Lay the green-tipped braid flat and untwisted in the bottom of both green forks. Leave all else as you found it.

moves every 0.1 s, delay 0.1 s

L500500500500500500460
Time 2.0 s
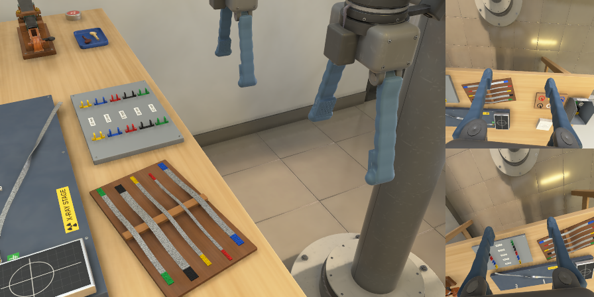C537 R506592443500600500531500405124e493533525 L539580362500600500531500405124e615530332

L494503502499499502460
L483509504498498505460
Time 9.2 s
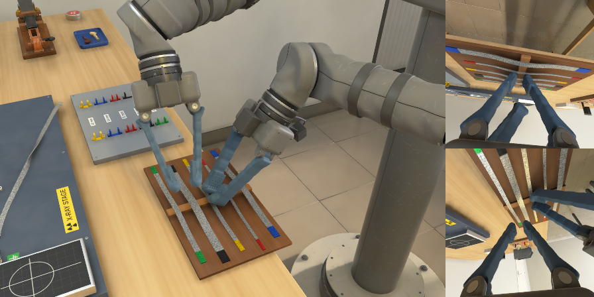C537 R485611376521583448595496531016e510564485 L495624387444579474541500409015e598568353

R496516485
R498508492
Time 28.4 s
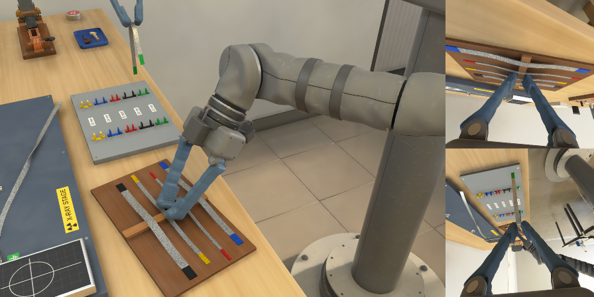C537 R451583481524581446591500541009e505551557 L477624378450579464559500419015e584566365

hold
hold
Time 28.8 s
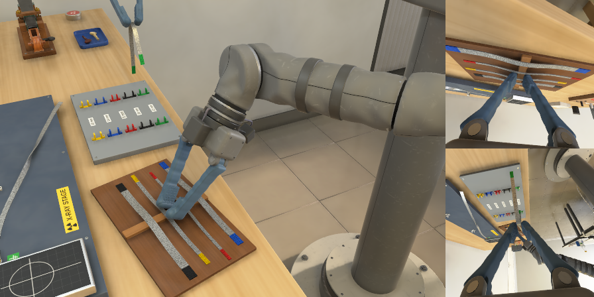C537 R451583481524581446591500541009e505551557 L477624378450579464559500419015e584566365

hold
hold
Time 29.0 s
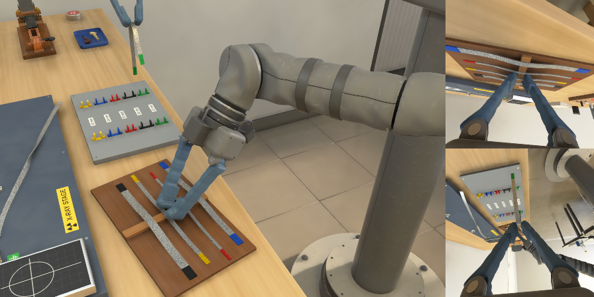C537 R451583481524581446591500541009e505551557 L477624378450579464559500419015e584566365

hold
hold
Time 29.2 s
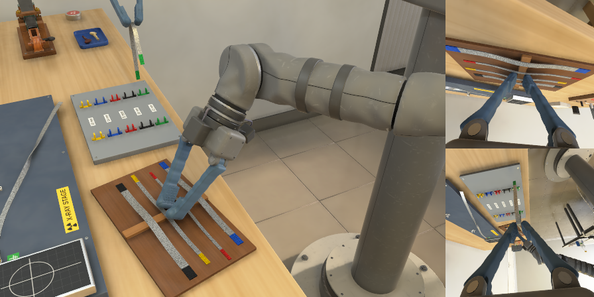C537 R451583481524581446591500541009e505551557 L477624378450579464559500419015e584566365

hold
hold
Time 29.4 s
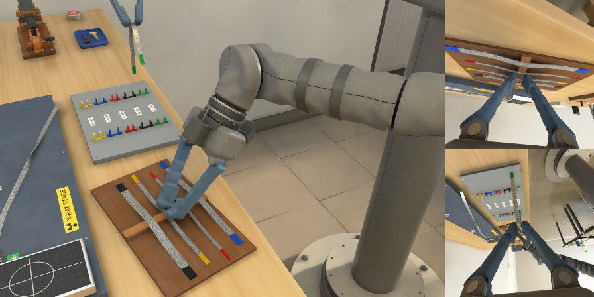C537 R451583481524581446591500541009e505551557 L477624378450579464559500419015e584566365

hold
hold
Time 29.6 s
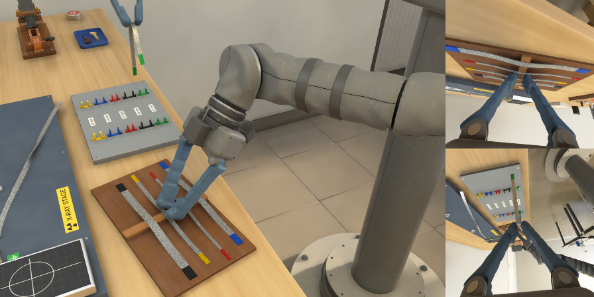C537 R451583481524581446591500541009e505551557 L477624378450579464559500419015e584566365

hold
hold
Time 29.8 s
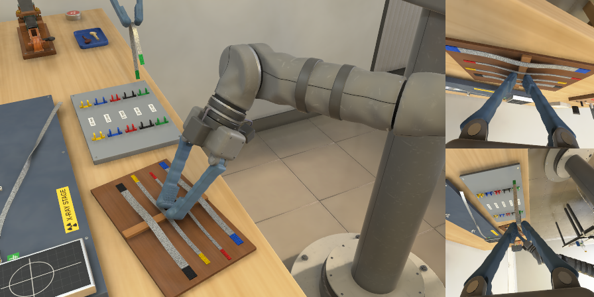C537 R451583481524581446591500541009e505551557 L477624378450579464559500419015e584566365

hold
hold
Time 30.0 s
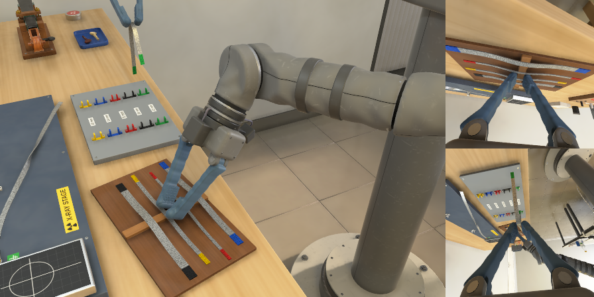C537 R451583481524581446591500541009e505551557 L477624378450579464559500419015e584566365

hold
hold
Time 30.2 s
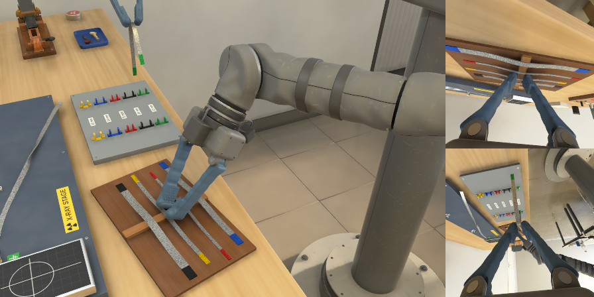C537 R451583481524581446591500541009e505551557 L477624378450579464559500419015e584566365

hold
hold
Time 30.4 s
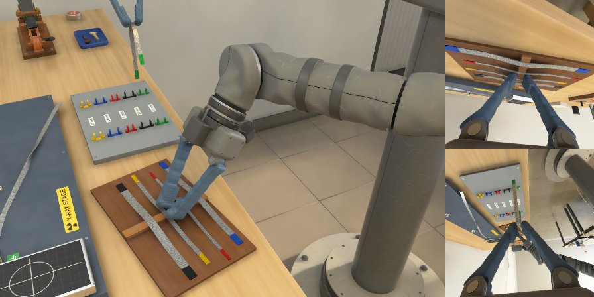C537 R451583481524581446591500541009e505551557 L477624378450579464559500419015e584566365

hold
hold
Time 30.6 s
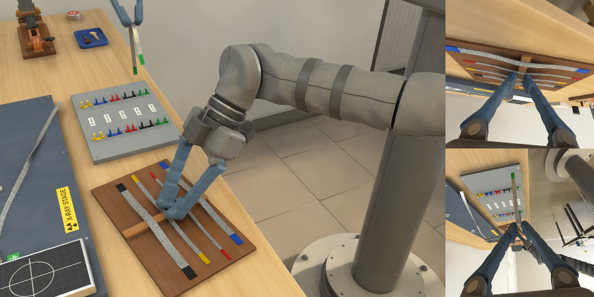C537 R451583481524581446591500541009e505551557 L477624378450579464559500419015e584566365

hold
hold
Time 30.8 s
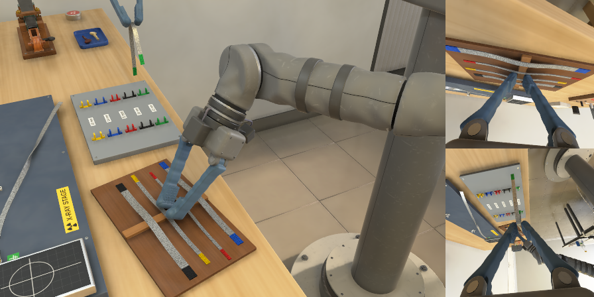C537 R451583481524581446591500541009e505551557 L477624378450579464559500419015e584566365

hold
hold
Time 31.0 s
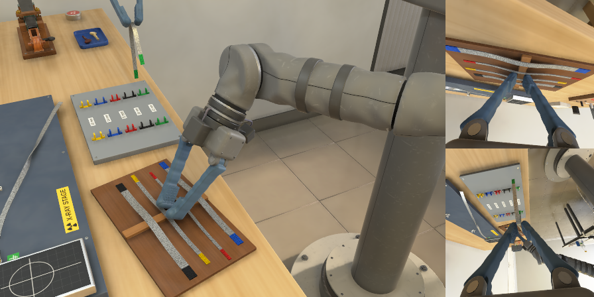C537 R451583481524581446591500541009e505551557 L477624378450579464559500419015e584566365

hold
hold
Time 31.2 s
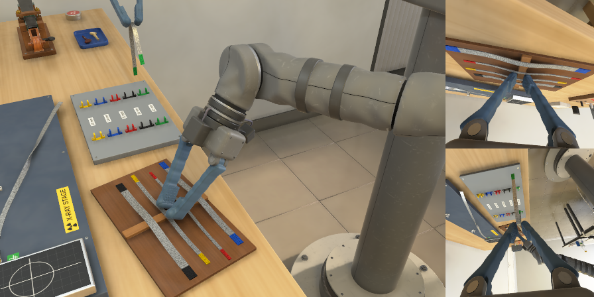C537 R451583481524581446591500541009e505551557 L477624378450579464559500419015e584566365

hold
hold
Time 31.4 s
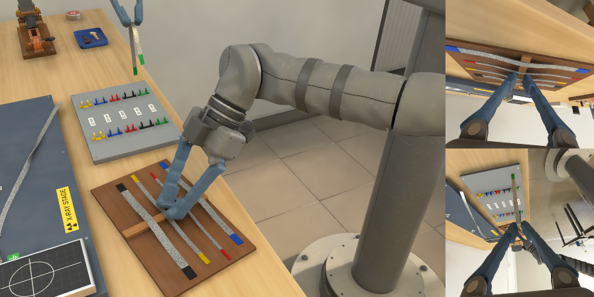C537 R451583481524581446591500541009e505551557 L477624378450579464559500419015e584566365

hold
hold
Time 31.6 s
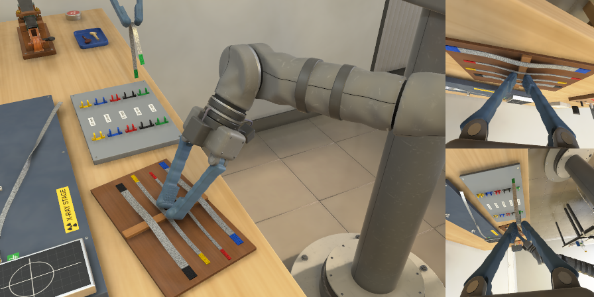C537 R451583481524581446591500541009e505551557 L477624378450579464559500419015e584566365

hold
hold
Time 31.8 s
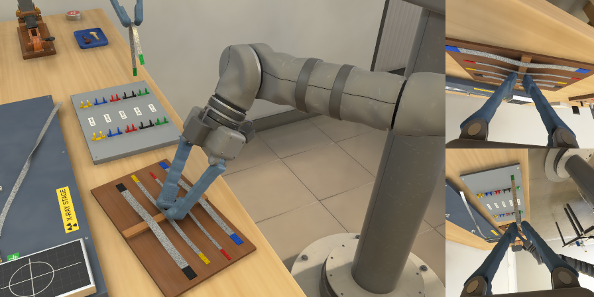C537 R451583481524581446591500541009e505551557 L477624378450579464559500419015e584566365

hold
hold
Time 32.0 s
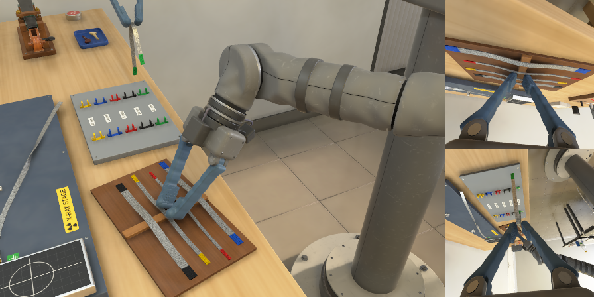C537 R451583481524581446591500541009e505551557 L477624378450579464559500419015e584566365

hold
hold
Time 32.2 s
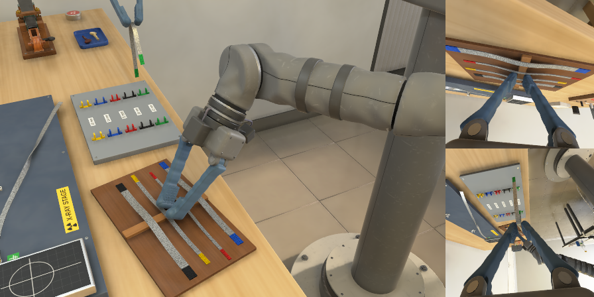C537 R451583481524581446591500541009e505551557 L477624378450579464559500419015e584566365

R500504501 L500500500500500500519
R501508500
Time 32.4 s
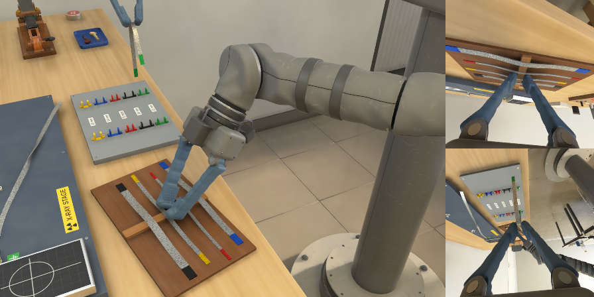C537 R451583481524581446591500541009e505551557 L477624378450579464559500419015e584566365

R503513496
R507517489
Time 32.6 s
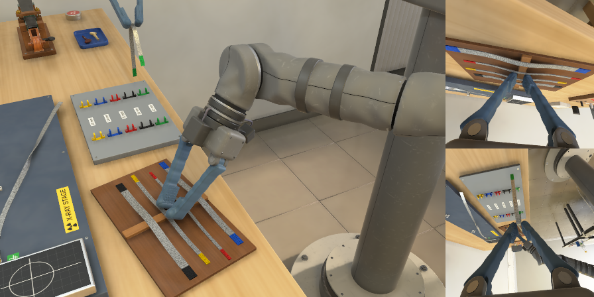C537 R451585481524581446591500541009e505552557 L477624378451579464559500419015e584566365

R512517477
R515515467
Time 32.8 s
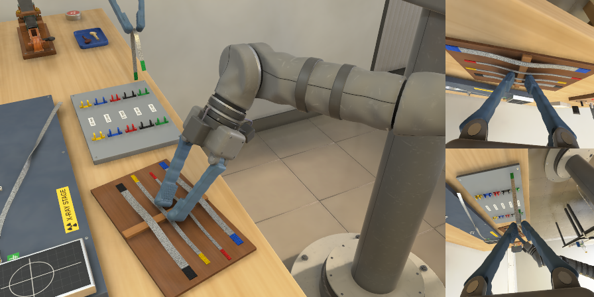C537 R452587479524581446591500541009e505553557 L477624378450579464559500419033e584566365

R518514459 L500497499
R519515457 L501491499
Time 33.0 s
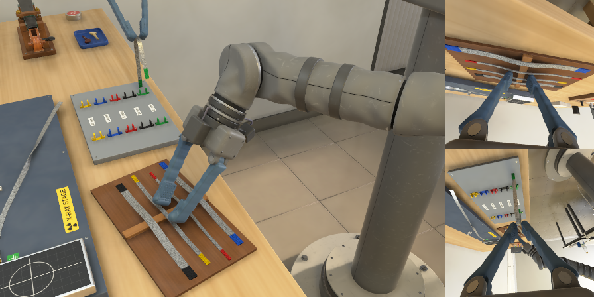C537 R455590474524581447591500542009e506555556 L477624378450579464559500419034e584566365

R519516458498500499500 L504478498e501490491
R518517459495500498500 L509467498e503486486
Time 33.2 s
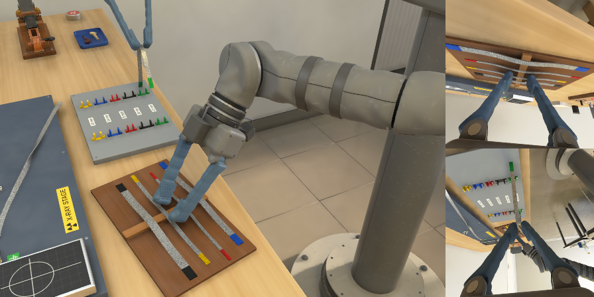C537 R458592467524581447591500542009e505557553 L477623378451579464559500419034e584565365

R517515462494500497500 L517458497e509484479
R515514465493500497500 L526456496e514485475
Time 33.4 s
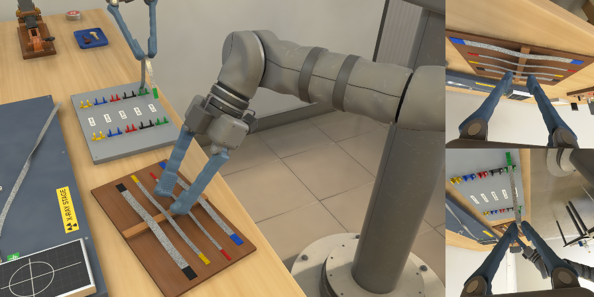C537 R461595460525579445591500542009e506560551 L479617378450579464559500419034e584563363

R513514470494500497500 L534459495
R510518476495500498500 L538465493
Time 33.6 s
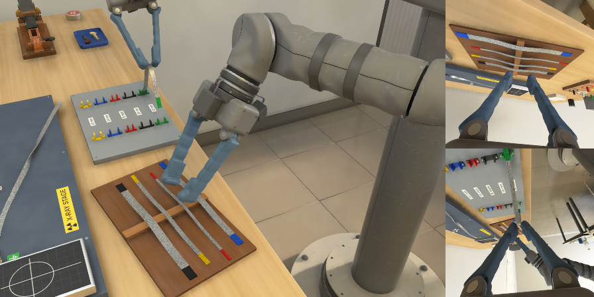C537 R463597455527577442591500542009e506563548 L483610377450579464559500419034e586561359

R506522485 L536475494
R502526494499500500500 L530483495
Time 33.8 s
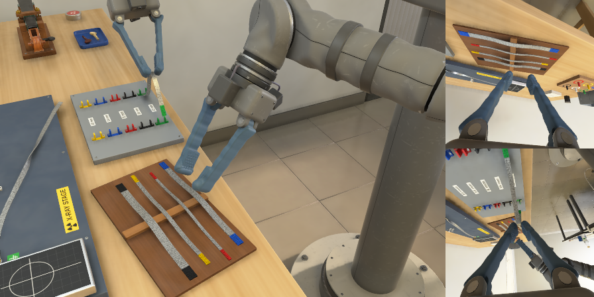C537 R465600451528575440591500542009e507566546 L489605376450579464559500419034e590559355

R499527501502500501500e506514495 L519491497
R497528505503500502500
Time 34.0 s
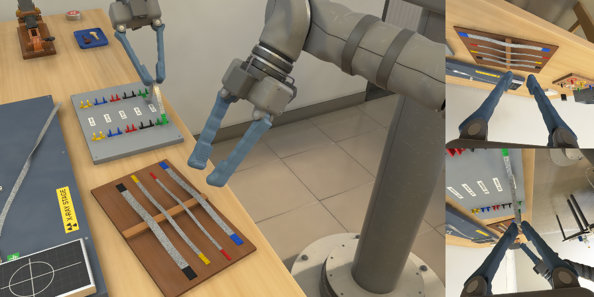C537 R465604450528575440591500542009e508568545 L494602376450579464559500419034e593558351

R497524506504500502500
R498520506
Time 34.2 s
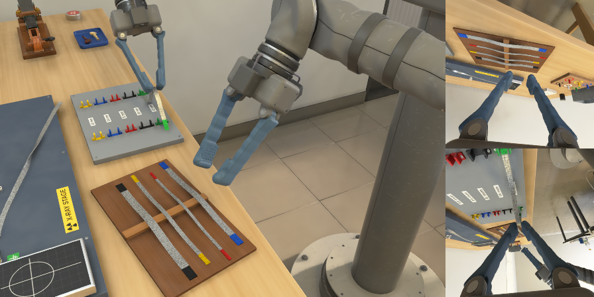C537 R464608451527576441591500542009e509570544 L495601375450579464559500419034e595558350

R499512504
hold
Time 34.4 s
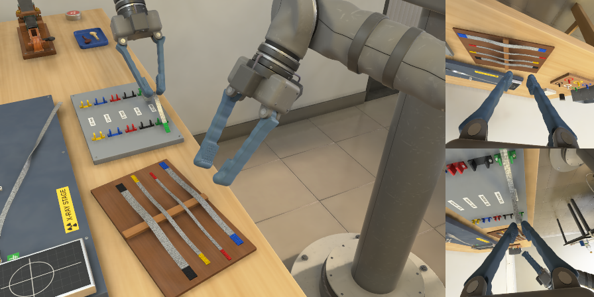C537 R464611452527577442591500542009e509571544 L495601375450579464559500419034e595558350

R499502501
hold
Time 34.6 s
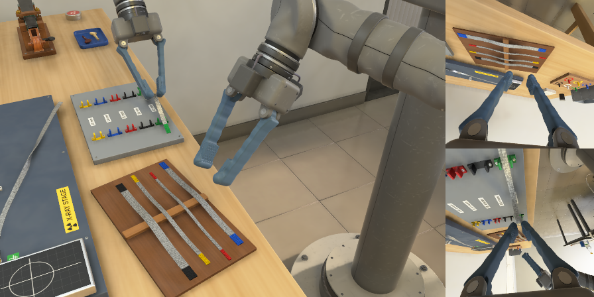C537 R464612452527577442591500542009e510572544 L495601375450579464559500419034e595558350

hold
R500502501
R499506501501500500500
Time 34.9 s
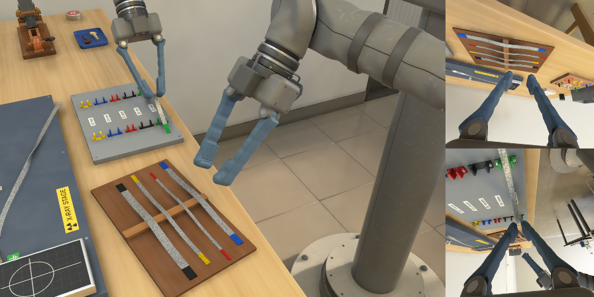C537 R464612452527577442591500542009e510572544 L495601375450579464559500419034e595558350

R499512502503500501500
R499517502504500502500
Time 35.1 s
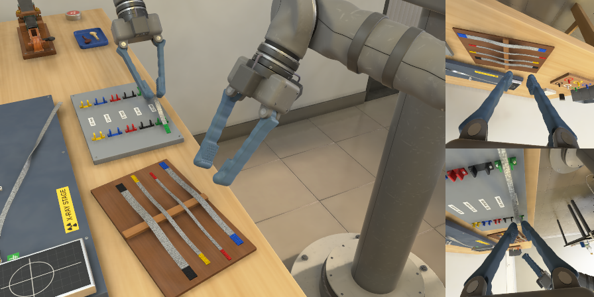C537 R464613452526578443591500542009e510572544 L495601375450579464559500419034e595558350

R500520502504500502500
R500521501503500502500
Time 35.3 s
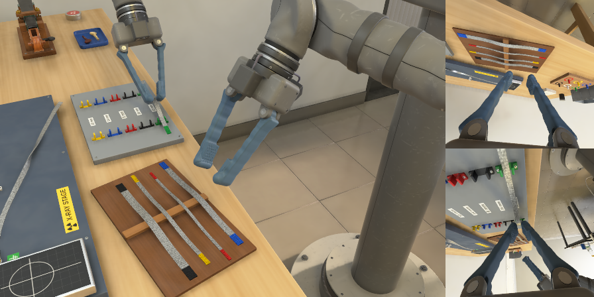C537 R464617453525580445591500542009e510573543 L495601375450579464559500419034e595558350

R500518501502500501500
R500515501
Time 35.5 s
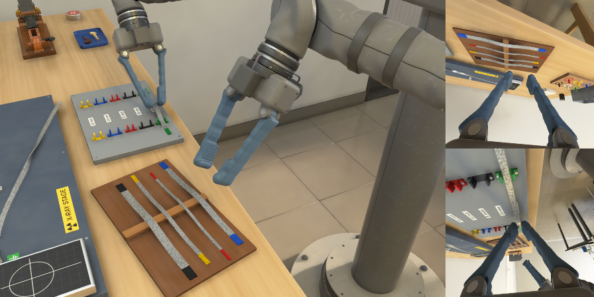C537 R464619453525580446591500542009e510573543 L495601375450579464559500419034e595558350

hold
hold
